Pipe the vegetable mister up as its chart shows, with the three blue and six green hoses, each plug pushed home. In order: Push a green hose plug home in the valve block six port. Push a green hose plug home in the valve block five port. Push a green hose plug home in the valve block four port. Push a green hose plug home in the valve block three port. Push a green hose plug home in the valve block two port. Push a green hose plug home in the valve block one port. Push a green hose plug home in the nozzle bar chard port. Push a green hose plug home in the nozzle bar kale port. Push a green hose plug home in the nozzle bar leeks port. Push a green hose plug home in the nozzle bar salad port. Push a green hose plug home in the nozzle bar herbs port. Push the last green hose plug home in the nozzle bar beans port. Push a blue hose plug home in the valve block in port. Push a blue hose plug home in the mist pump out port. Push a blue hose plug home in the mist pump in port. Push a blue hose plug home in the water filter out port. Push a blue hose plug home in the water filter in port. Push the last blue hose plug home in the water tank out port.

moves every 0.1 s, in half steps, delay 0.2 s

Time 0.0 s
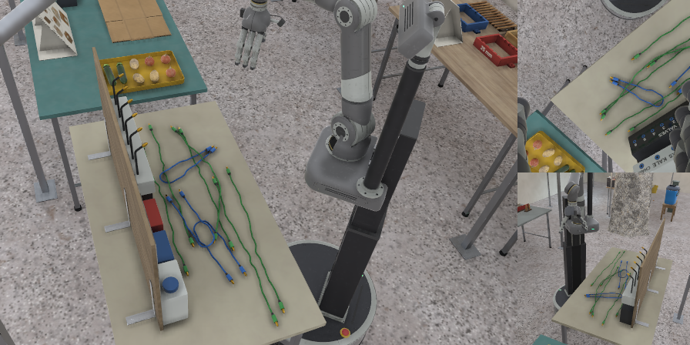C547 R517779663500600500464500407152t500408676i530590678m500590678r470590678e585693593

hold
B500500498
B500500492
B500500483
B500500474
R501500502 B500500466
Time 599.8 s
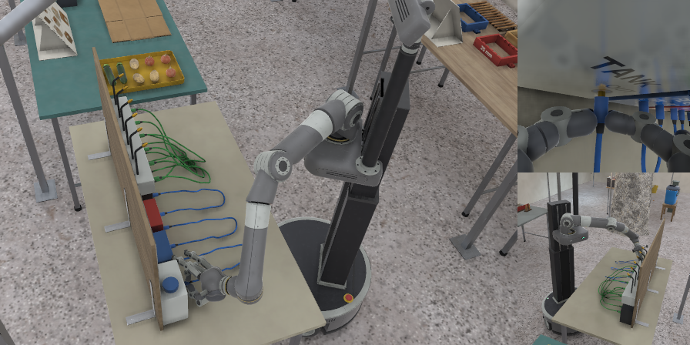C547 R469900482427557538476427564007t500481658i530595676m500511662r470594676e535807538

R494504502492480516500t500495500i500501500m500504500
R494506505492476519500t500495500i500513493m500507499r500515492e486470511
R496506505493478518500t500499500i500515491r500517491
R500504503496486511500t500502500i500522485r500517490
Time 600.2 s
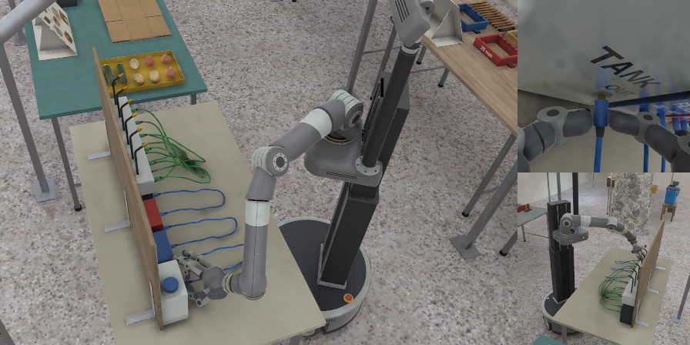C547 R468900482419552528476428565015t500477658i530597676m500515662r470595676e533804540

Rr500516489
Ri500512491r500513490
Rt500505500i500507494m500495499r500510492
Rt500505500
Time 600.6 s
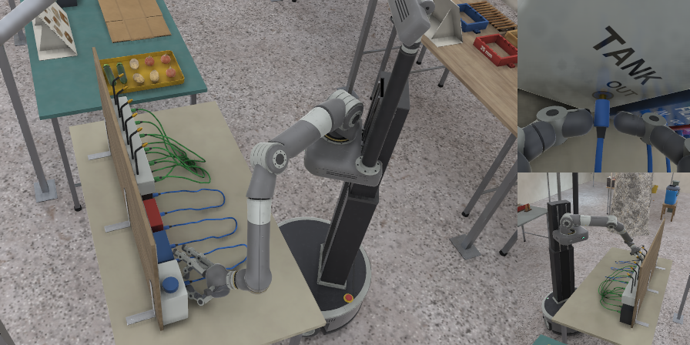C547 R468901483414547519475428564019t500478658i530619661m500520661r470617663e531800541

Rm500495500
Rt500499500m500499500
Rt500505496i500497503m500489494r500497503
Rt500513492i500494505m500478486r500493505
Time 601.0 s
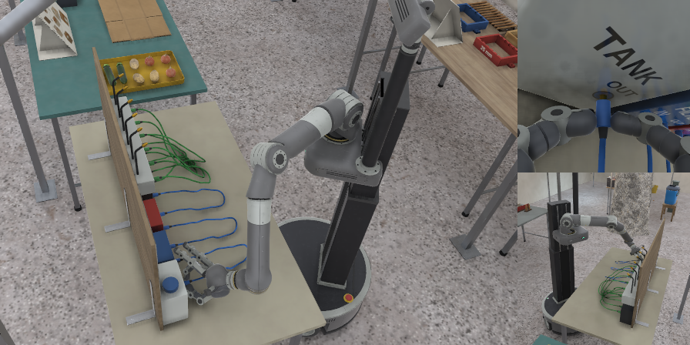C547 R468901483414547520475428564012t500481658i530624657m500516660r470624657e531801541

Rt500518488i500493506m500473480r500493506
Ri500492506m500475482r500492506
R501498502t500519490i500492506m500473482r500492506
Ri500492506r500492506
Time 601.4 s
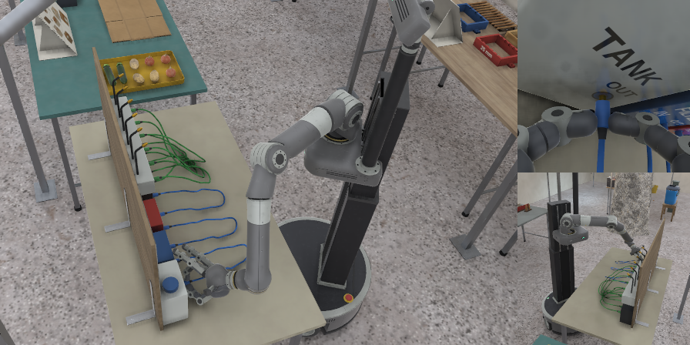C547 R468901483414547520475428564008t500482657i530619662m500514659r470618663e531801541

R500498500t500518490i500492505r500492505
R494498499t500516490i500492505m500474483r500492505
R490498497t500515491i500492505m500475484r500493504
R486496495t500514492i500492505m500477486r500493504
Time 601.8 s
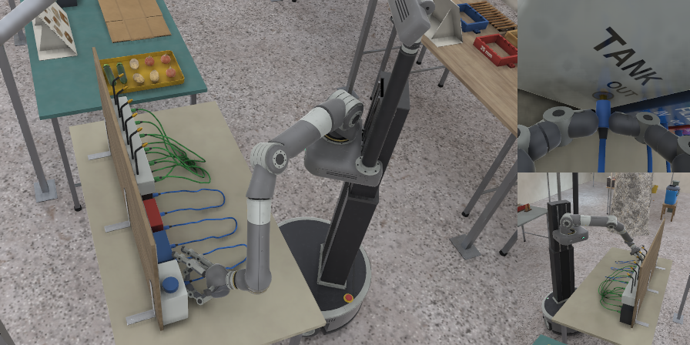C547 R468901483414547520475428564008t500483657i530609669m500514659r470608670e531801541

R485496494i500492504r500494503
R482498493t500513493i500494503m500478487
R480498493i500495502r500496502
R476498491t500514492i500495502m500477486r500496501
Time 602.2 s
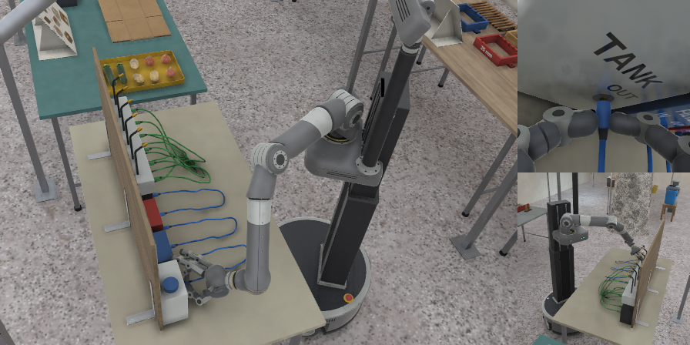C547 R467901482414547520475428564008t500483657i530600674m500514659r470600674e532801541

R473498491
Rm500476485r500497501
hold
hold
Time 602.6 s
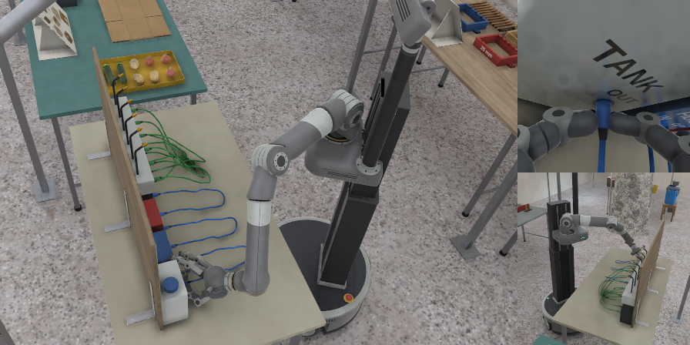C547 R466901482414546520477428565008t500483657i530600674m500514659r470595676e532802540

R492496499
R502496503
R504496505
hold
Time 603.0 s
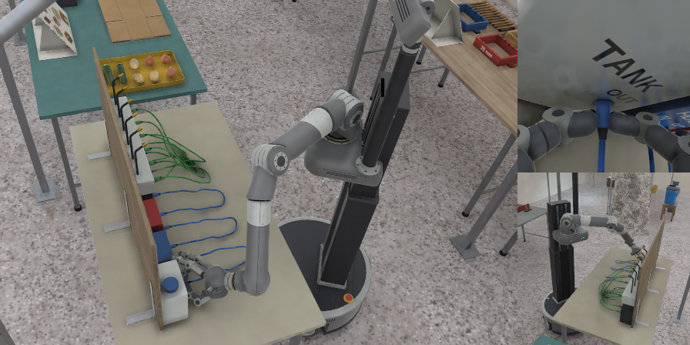C547 R466901482413546520477428566008t500483657i530599674m500514659r470594676e532802540

Rm500478486
Rt500514492m500480487
R498498501t500512493m500481489
R494498499m500482489
R488498497
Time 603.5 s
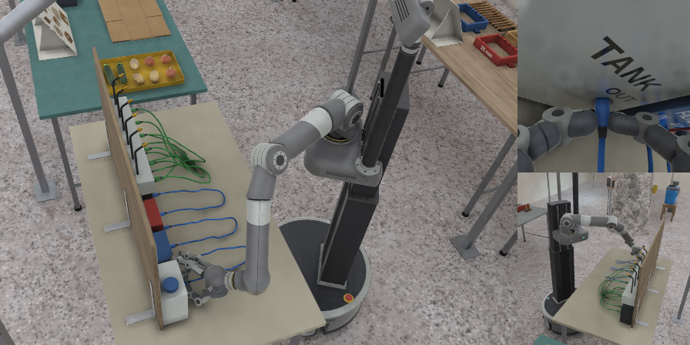C547 R467901482414546520476428565008t500482658i530598674m500513659r470594676e532801540

R485498497t500511493m500483489
R484498495
R482498493t500512493m500481489
R482498493503498498500t500514492m500478486
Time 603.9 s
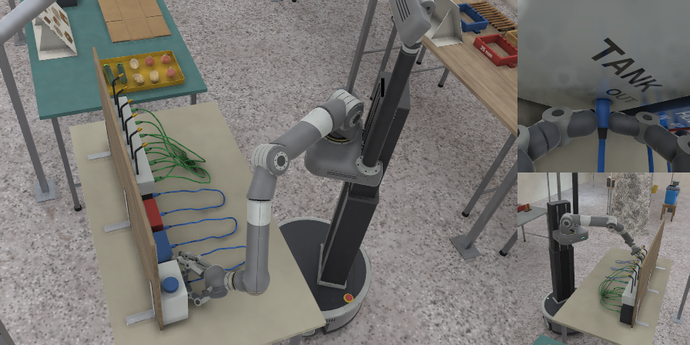C547 R466901482414546520477428565008t500482657i530598674m500514659r470594676e532802540

R480496493t500516491m500475484
R477496493
hold
hold
R490496497
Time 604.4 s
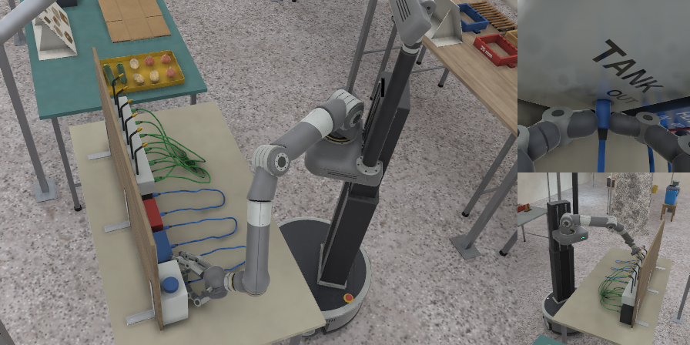C547 R466901482414546521477428565008t500483657i530599674m500514659r470594676e533803540

R502496503
R504496505
R502498503
Rt500515491m500477485
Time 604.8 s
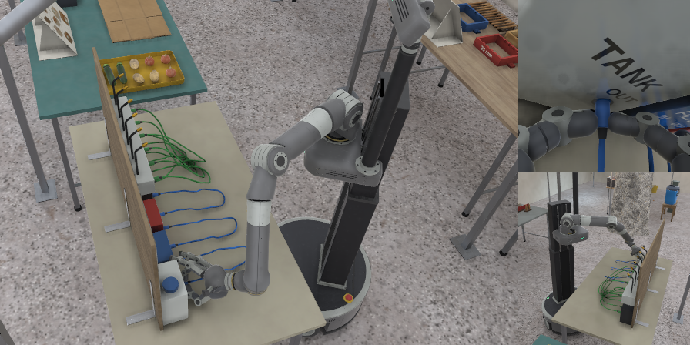C547 R466901482413546520477428565008t500482657i530598674m500513659r470594676e532801540

Rt500514492m500479487
Rt500513492m500481488
R502498503t500513493
R504498502t500512493m500482489
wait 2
Rt500506497i500498501m500491495
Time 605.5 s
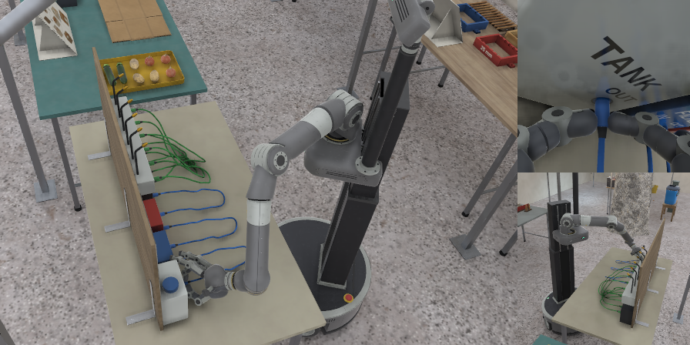C547 R467901482414546520476428565008t500482658i530598675m500513660r470594676e532801540

Rt500501500i500501500m500499500
Rt500498500i500501500m500501500
Rt500497499i500499500m500502499
R501500502t500497499i500499500m500503499
Rt500493500i500506497m500508499r500509496
Ri500514492m500508500r500517491
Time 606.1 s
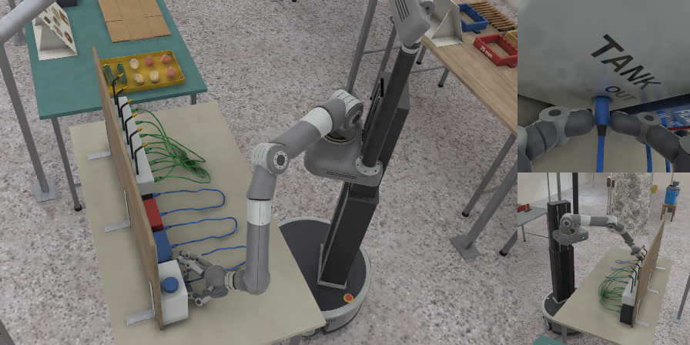C547 R467901482414547520476428565013t500479658i530598674m500516660r470594676e532801540

Rt500497500i500516490r500517491
Ri500517488m500502501r500516489
Rr500514489
Ri500508494r500511491
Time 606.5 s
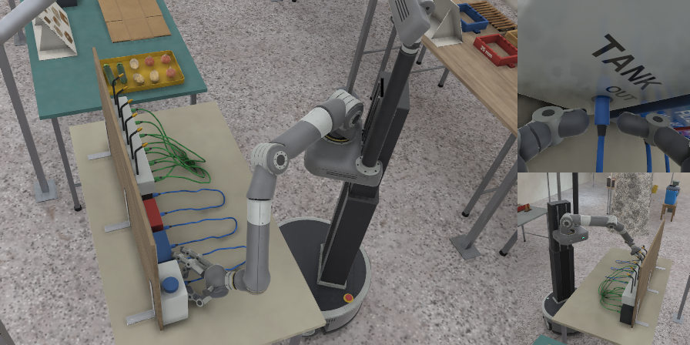C547 R467901482414547520475427564026t500474658i530614665m500523660r470613667e532801540

Ri500505496
Ri500504497r500504497
R499498498
R503498500
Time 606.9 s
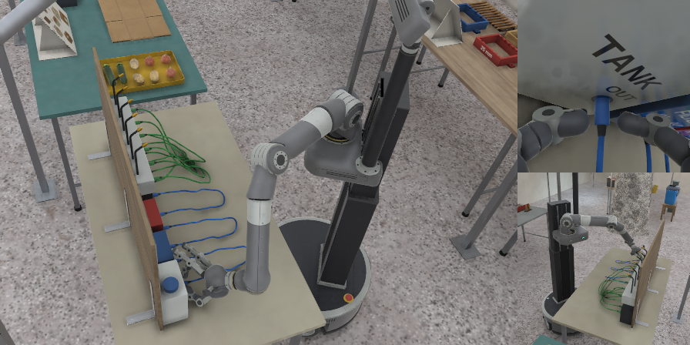C547 R467901482414547520475427564026t500474658i530623658m500523660r470623658e532801540

R510498503
R521490501498502497500
R538480496495504494500
R550466492493508488500
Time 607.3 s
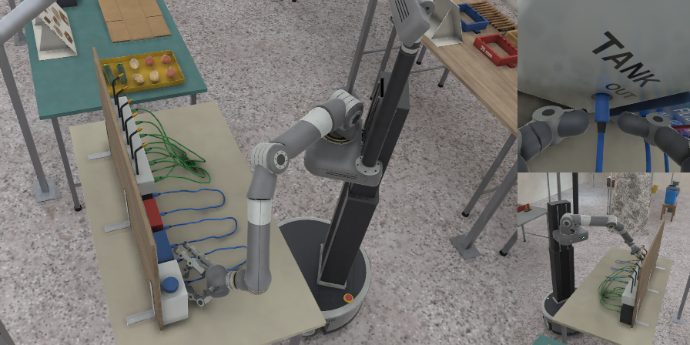C547 R468900482414547520475427564026t500474658i530625657m500523660r470625657e532800540

R556452490489512483500e493454513
R555442496485512481500
R556436510484510479500
R556432520481508479500
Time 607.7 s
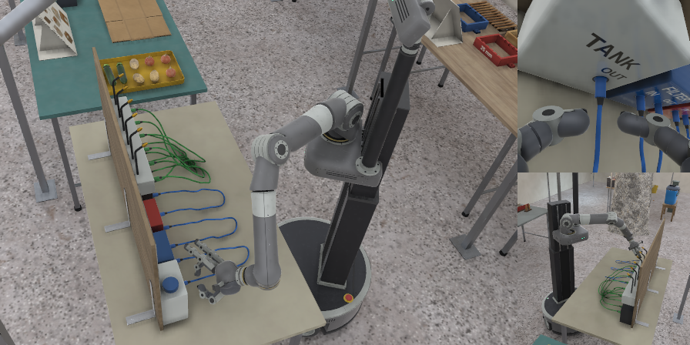C547 R480892480421557521473435571026t500474658i530625657m500523660r470625657e531792542

R558432526480508480500
R555432529478508481500e469438569
R556430530480506480500
R556432530480506480500
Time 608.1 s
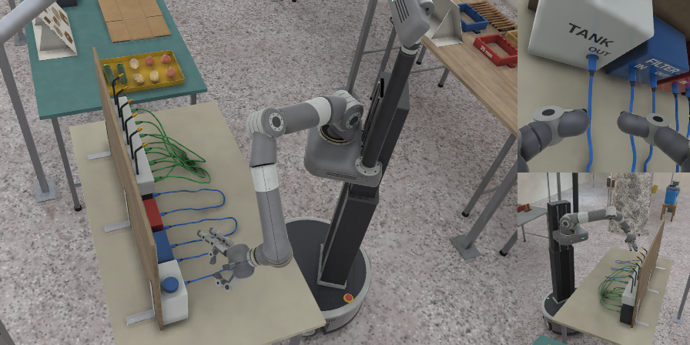C547 R493878485431570516468451581026t500474658i530625657m500523660r470625657e526776553

R555436529481506482500
R544446522485504484500
R529462515489502489500
R516478511494502492500
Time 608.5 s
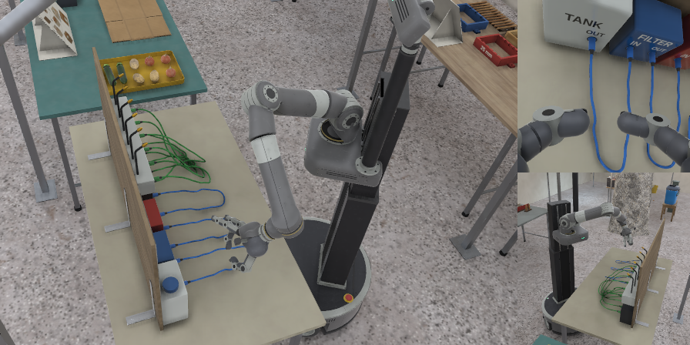C547 R505864490441581506466469589026t500474658i530625657m500523660r470625657e521763569

hold
hold
hold
hold
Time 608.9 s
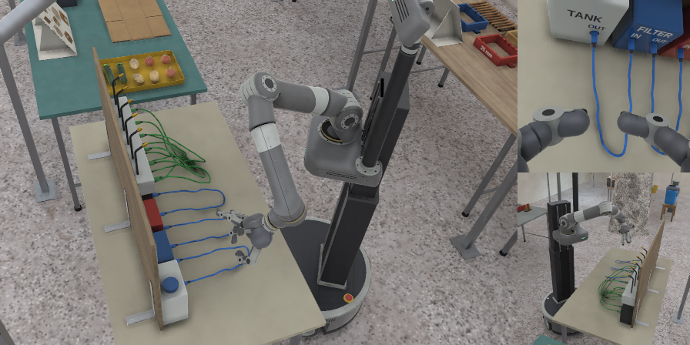C547 R508859492445583503465474590026t500474658i530625657m500523660r470625657e520760575

hold
hold
hold
hold
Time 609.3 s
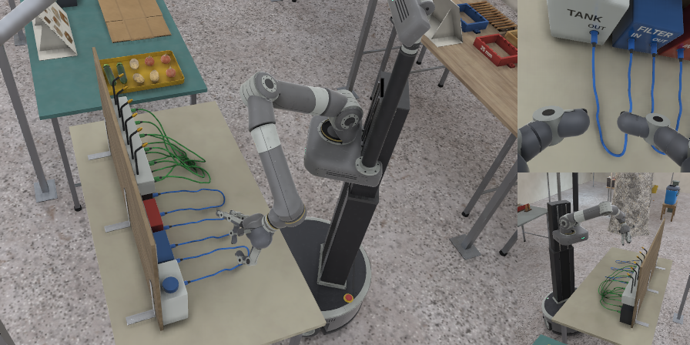C547 R508860492445584503465474590026t500474658i530625657m500523660r470625657e520760575

hold
hold
hold
hold
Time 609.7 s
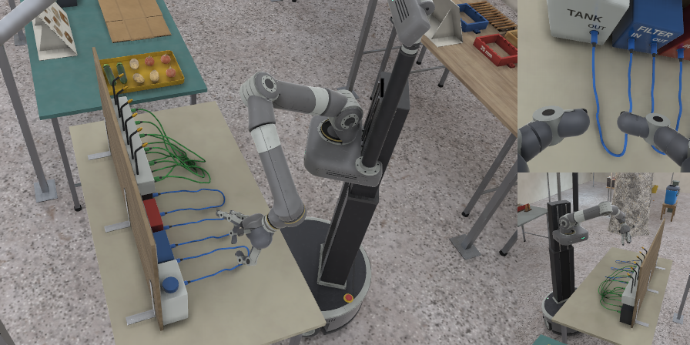C547 R508860492445584503465474590026t500474658i530625657m500523660r470625657e520760575

done
